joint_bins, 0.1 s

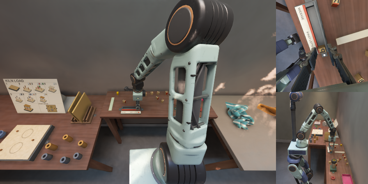R joints 4 26 22 123 -17 34 -55, 414 108 56, 1 0 -100, 100 -7 1, 34. Torso joints 383. Base. Camera 0 130 659, 68 -4 -73, -6 -100 0

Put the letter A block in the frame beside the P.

135 124 130 126 131 133 120 63 128 128 128 128
